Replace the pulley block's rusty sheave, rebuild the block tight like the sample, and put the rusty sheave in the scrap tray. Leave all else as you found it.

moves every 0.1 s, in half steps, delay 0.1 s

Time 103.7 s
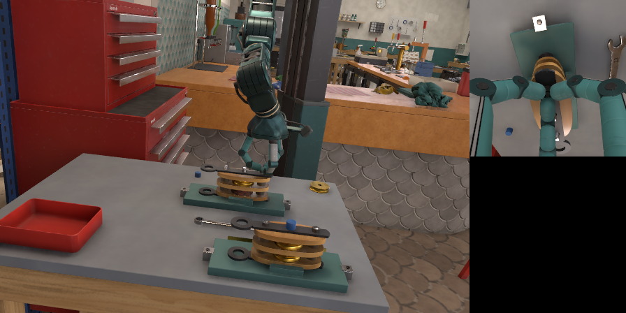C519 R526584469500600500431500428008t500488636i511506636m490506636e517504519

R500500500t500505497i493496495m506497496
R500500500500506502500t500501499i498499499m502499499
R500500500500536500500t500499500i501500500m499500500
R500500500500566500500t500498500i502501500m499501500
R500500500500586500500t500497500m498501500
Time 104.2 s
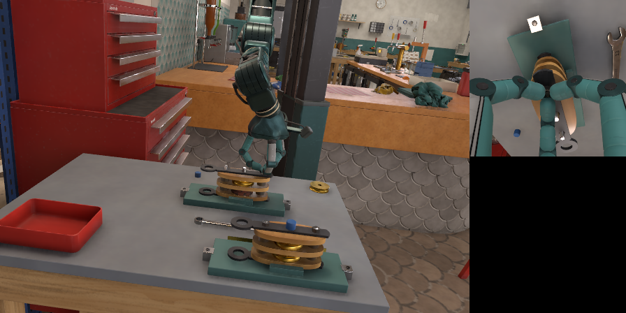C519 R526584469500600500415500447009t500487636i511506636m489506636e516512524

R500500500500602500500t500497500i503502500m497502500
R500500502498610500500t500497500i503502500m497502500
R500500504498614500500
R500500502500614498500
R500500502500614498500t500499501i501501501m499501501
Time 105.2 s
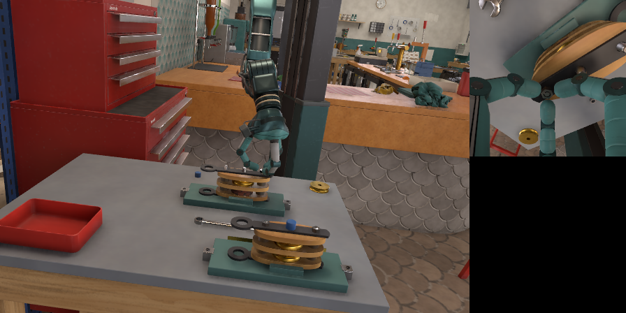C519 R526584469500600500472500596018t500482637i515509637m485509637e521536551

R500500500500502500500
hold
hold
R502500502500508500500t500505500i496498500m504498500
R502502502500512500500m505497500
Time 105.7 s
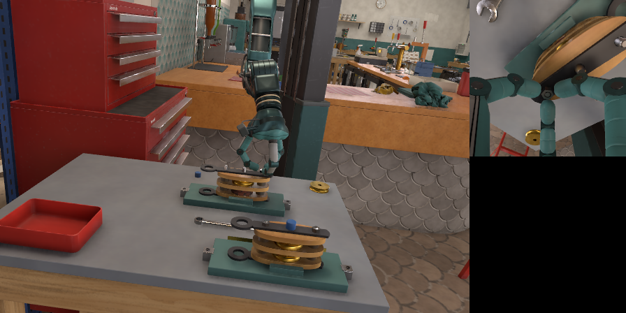C519 R525584469500600500473500596018t500482637i515509637m485509637e521536551

R500502500500502500500t500503500i498499500m502499500
R498502500500484500500t500506496i492495494m508495494
R498500500500444500500t500508494i488493491m511494491
R498500500502408500500t500505497i493496495m508496495
R498500500500390500500
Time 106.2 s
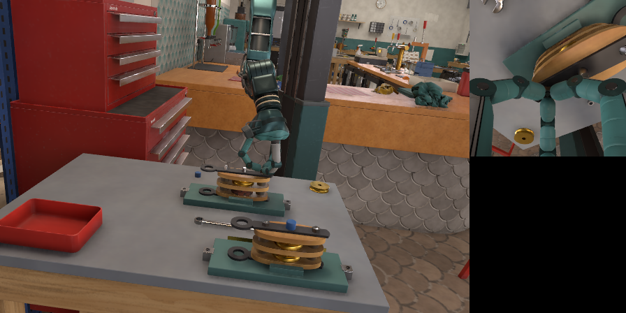C519 R526584469500600500452500588008t500488635i511506635m489506636e521535551

R498500500500386500500t500505497i493496496m508496495
R500500500500384500500i492496495m508495494
R500500500500384500500t500506496i492495494m509495493
R500502500502384498500t500507496i491495494
R500502500502386500500t500507495i490494493m510494492
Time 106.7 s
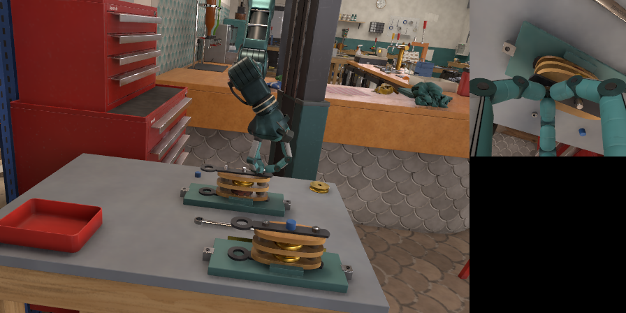C519 R526584469499600499400499503008t500488636i511506636m489506636e516526538

R500500500502398500500
R500502500502408500500
R500500500502428500500t500507496i491495494
R500500500500460500500t500506496m509494493
hold
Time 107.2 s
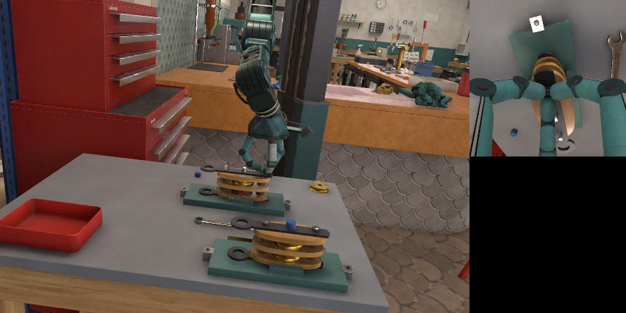C519 R526584469500600500429500430008t500488636i511506636m489506636e517506520

Ri492495494m508495493
hold
Rt500503498i495497497m505497497
Rt500501500i499499500m501499500
R500500500500514500500t500499500i501500500m499500500
R500500500500546500500t500498500i502501500m498501500
R498500500500574500500t500497500i503502500m498501500
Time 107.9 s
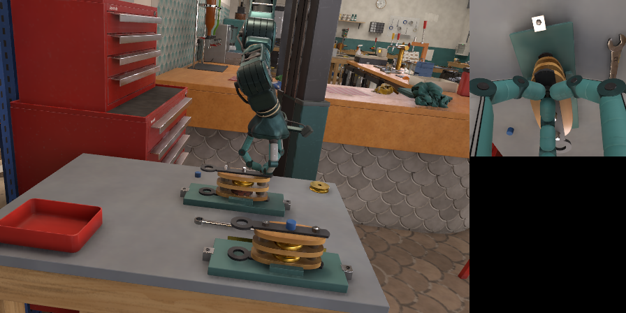C519 R526583469500600500428500431008t500488636i510506636m489506636e517506520

R498500502500594500500t500497500i503502500m497502500
R498500502500606500500t500497500i503502500m497502500
R500500504500612500500
R502500502498614500500
R502500502498614500500
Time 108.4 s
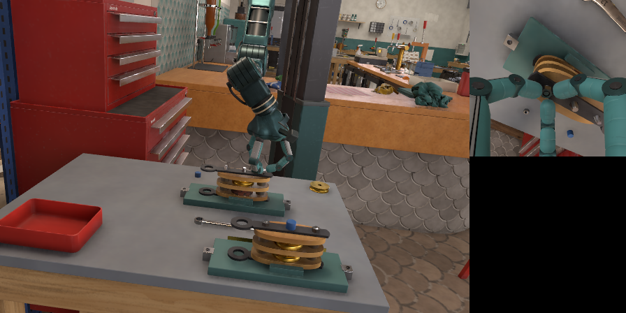C519 R525583469499600501400499509016t500483636i514508636m486508636e515525536

R500500502500616500500
R500500500500614500500
R502500500498612500500t500499501i501500501
R502500500498582500500
R502500500498536498500
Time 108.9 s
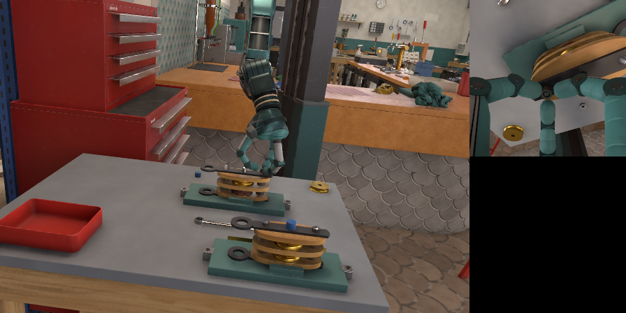C519 R525584469500600501458499591018t500483636i515509636m485509636e520535550

hold
R500500500
Rt500502500i499499500m501500500
R500502500500502502500t500505500i495497500m504498500
R500506502t500505500
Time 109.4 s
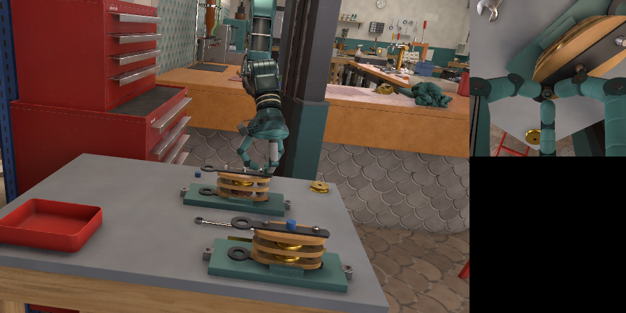C519 R526583469501600500473500596018t500482637i515509637m485509636e521536552

R500506502500498500500t500501499i498499499m501499499
R500502500500488500500t500507495i491495493m509495493
R500502500502462500500t500512491i485492487m515491488
R500500500502432500500t500515489i481489483m519489484
R500500500500414500500
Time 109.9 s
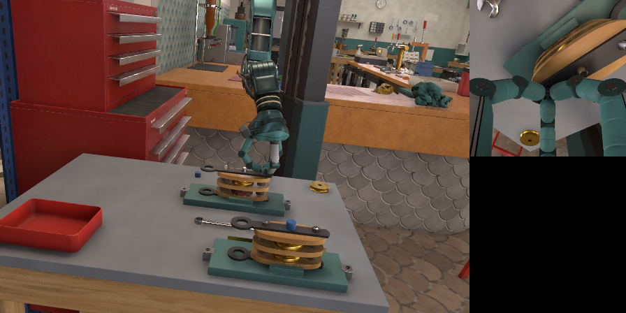C519 R526584469500600500456499590008t500488635i511506635m489506635e520535550

R500500500500412498500t500513490i483490484m517490485
R500496500500436498500t500512491i484491486m516491487
R500490500500472500500t500511492i486492487m514492488
R500490500t500510493i487492489m513492490
R500494500500500500500t500509494i488493490m512493491
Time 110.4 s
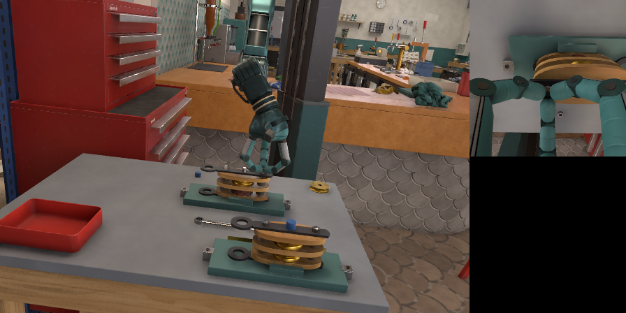C519 R526583469500600500417500555008t500488635i510506635m489506635e517531544

Ri488493491
Rt500508494i489494491m511494491
Rt500508495i490494492m511494492
Rt500507495m510494492
hold
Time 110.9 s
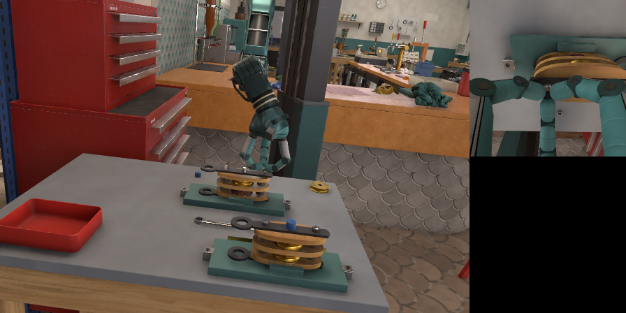C519 R526583469500600500416500555008t500488635i510506636m489506635e517531544

R500500500m510494493
Ri491494493
Rm509494493
hold
hold
R500488504500496500500
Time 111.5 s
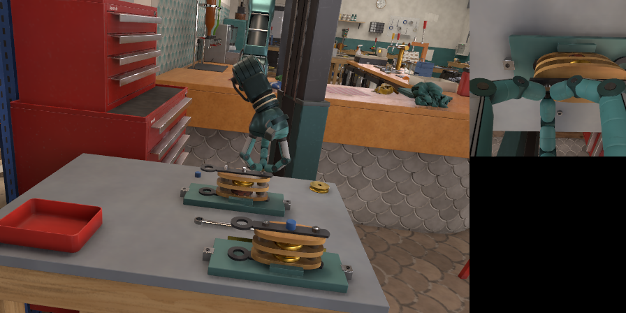C519 R526583469500600500417500555008t500488636i510506636m489506636e517531544

R503478510500494500500
R507478525500490500500
R515482547500486500500t500506496i491495493m509495493
R524488570500480500500
R530496585500476500500
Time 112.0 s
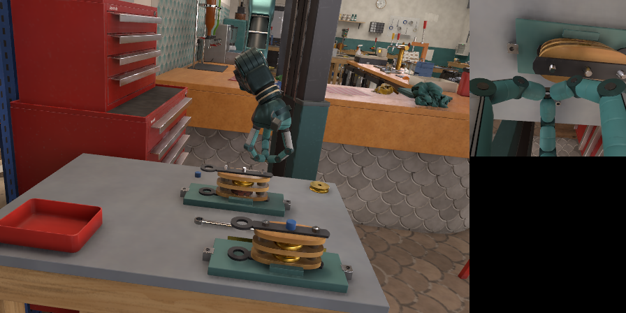C519 R528578476500600500412500547008t500488636i510506636m489506636e518533548

R528506589500474500500
R526518582502474500500
R522538566502476500500
R518558550502478500500
R512578535502476500500
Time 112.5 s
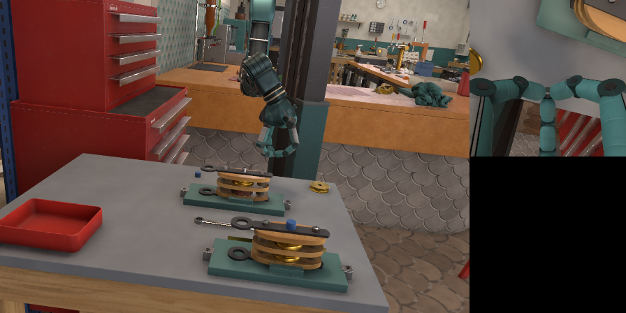C519 R535584497500600500403500526008t500488636i510506636m489506635e520541564

R509590525500476500500
R506586517500480500500
R503570512500486500500
R503550506500492500500
R500532504
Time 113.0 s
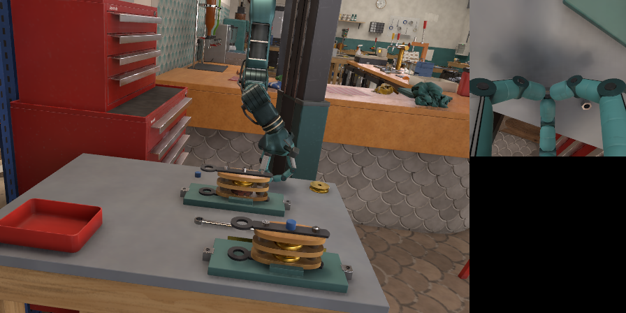C519 R536604502500600500400500509008t500488636i510506636m489506635e521543570

R500514500
hold
hold
R500500500t500505497i493495495m507495495
Rt500502499i497498498m503498498
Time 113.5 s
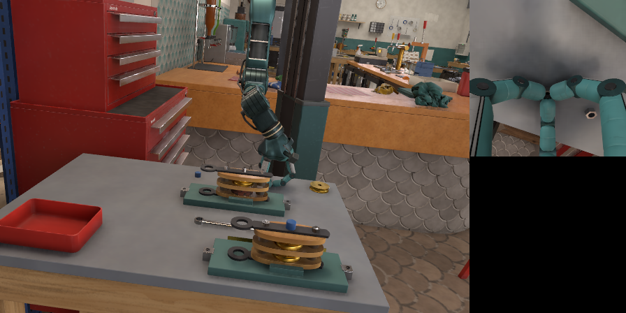C519 R536607502500600500400500508008t500488636i510506636m489506635e521543570

R500498500t500499500i501500500m499500500
Rt500498500i501501500m499501500
R500498500t500497500i502501500m498501500
Rt500497500i503502500m497502500
Rt500495500i505503500m495503500
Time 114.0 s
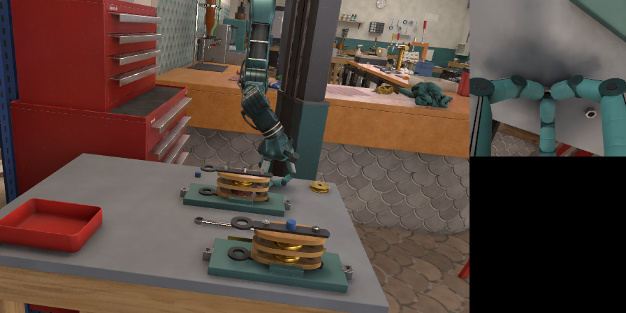C519 R536607503500600500400500508011t500485636i512507636m488507635e521543570

Rm496502501
Rt500497501i504502501m497502501
R500496500t500498501m498501501
R498480498t500493501i507504501m493504501
R498462496500504500500t500487501i511506500m489506500
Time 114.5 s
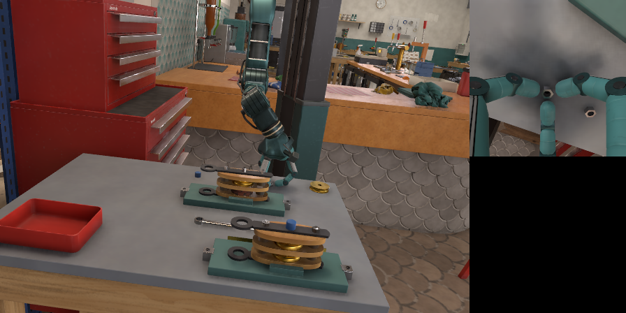C519 R536606502500600500400500508022t500480636i517510636m483510636e521543570

R493436491500514500500t500485505i515508507m485509507
R490418485500520500500t500485510i514508511m486508511
R486416480500522500500
R481424472500524500500t500495506i505503506m495503506
R469434455500526500500t500499502
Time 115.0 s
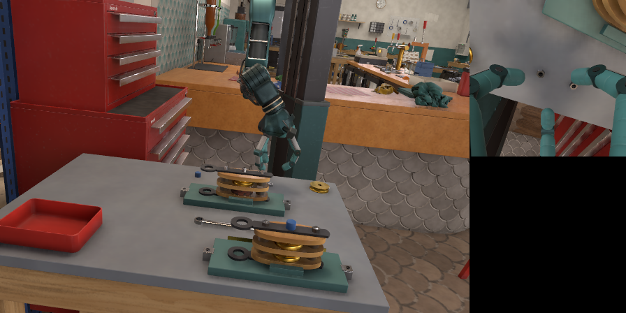C519 R534587499500600500403500523063t500460646i535520647m465520647e521543568

R456446437502526500500
R447460422502526500500
R442474414500528500500t500498500
R442486416498526500500
R447492424498524500500
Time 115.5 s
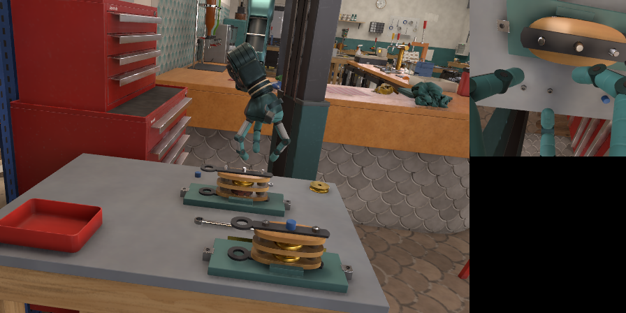C519 R520576478500600500412500548065t500459648i536521648m464521648e515534549

R459496442498520500500
R473498461500514500500
R488500479
hold
R500500502498500502500
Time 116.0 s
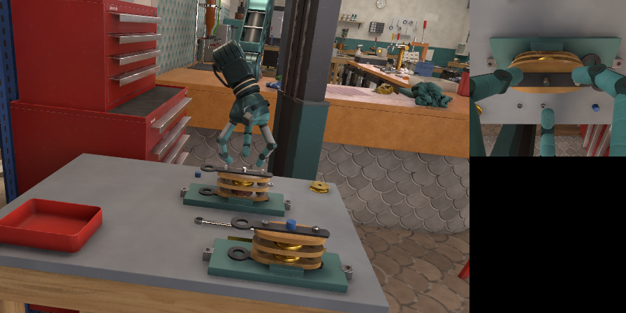C519 R514576468501600501418500557065t500459648i536520648m464521648e512529542

R500500502
hold
hold
Rt500494503i505503502m495503502
Rt500480507i517510506m483510506
Rt500467506i529517505m471517505
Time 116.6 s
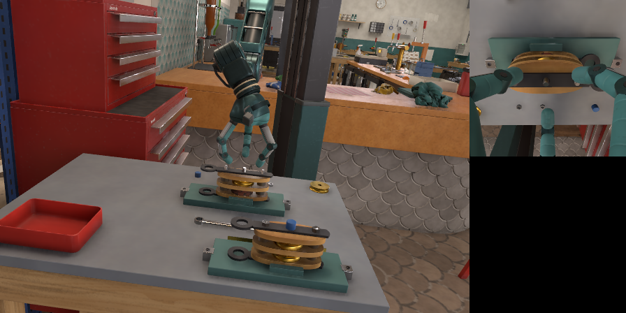C519 R513576468500600500418500557067t500458648i536521649m464521649e512529542

Rt500465502i531518502m469518502
Ri523513499m477513499
Rt500488498i512507498m488507498
hold
hold
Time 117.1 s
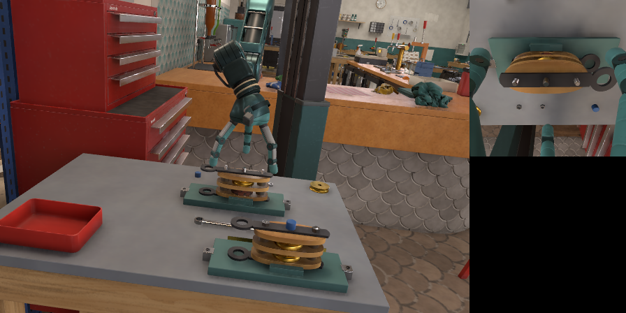C519 R514576468500600500418500557148t500417653i572542653m428542653e512529542

hold
R500512500t500506500i498499500m502499500
R500528500t500513500i493496500m507496500
R500544500i490494500m510494500
R500552500t500509500i490494500m510494500
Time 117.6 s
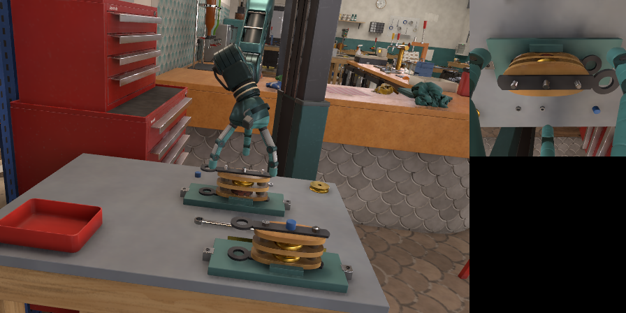C519 R514578468500600500418500557144t500422653i570541653m430541653e512529542

R500548500t500505500i491495500m509495500
R500540500t500504500i491495500m510494500
R500534500t500504500i490495500m510494500
R500528502t500505500i491495500m509495500
R500516502t500507500i497498500m504498500
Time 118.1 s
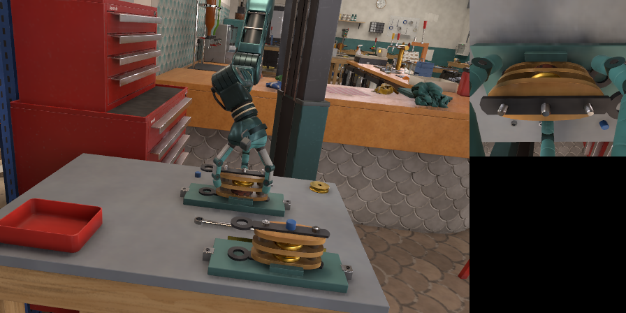C519 R514590468500600500418500557113t500433653i555532653m445532653e512530543

Rt500508500i496498500m504498500
Rt500508500i497498500m503498500
Rt500501500i493496500m507496500
Rt500516498i474485495m526485495
Rt500501500i499500500m500500499
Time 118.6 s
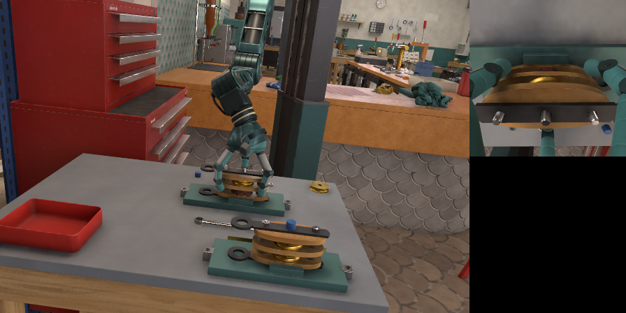C519 R514592468500600500418500557095t500443653i548528653m452528653e512530543

Rt500501500i497498500m502499500
Rt500506499i489494498m510494498
Rt500526495i469482490m531482491
Rt500531493i464479486m536479486
hold
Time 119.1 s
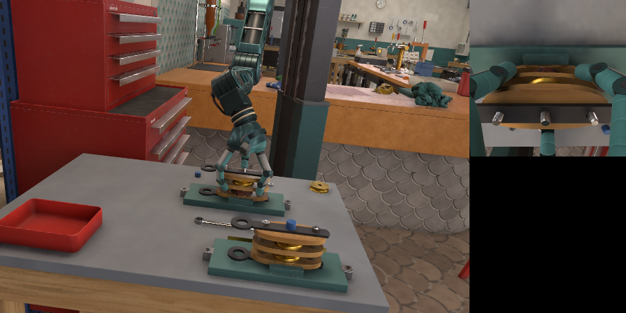C519 R513592468500600500418500557074t500451652i538522652m463521652e512530543

R500500502t500522494m536479485
Ri470484488m535480486
R502500504t500518495i471485487
R502500502i471485487
R502500500i470486487m536480485
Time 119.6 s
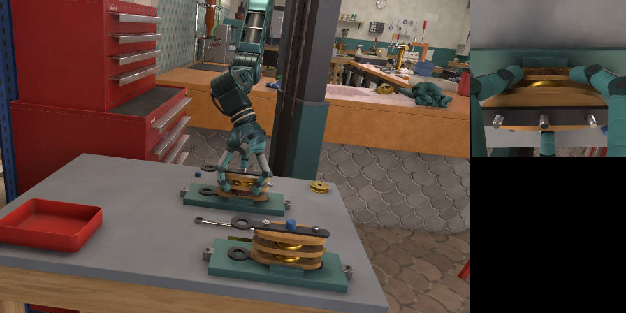C519 R513592467500600500418500557067t500458651i534519651m460523652e512529542

Ri471487488
R502498498i471488488m537480485
Rt500516496i471488488m537480485
Ri471489488m537480485
Ri470490488m537480485
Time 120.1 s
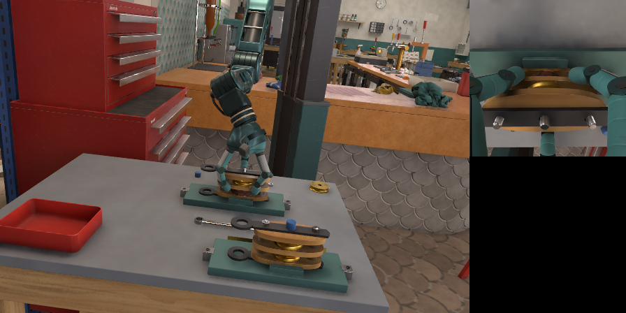C519 R513592467500600500418500557065t500461651i531518651m459524652e512529542

Ri470491488m538480485
Rt499514496i470492489m538480485
Ri471493489m538480485
R500488500502500500500t499513496i471494489m538480485
R500474498504500500500t499513496i471494489m538480485
R500458498504500500500t499513497i471495489m538480485
R502448500t499512497i471495490m539480485
R502444502t499512497i471496490m539480485
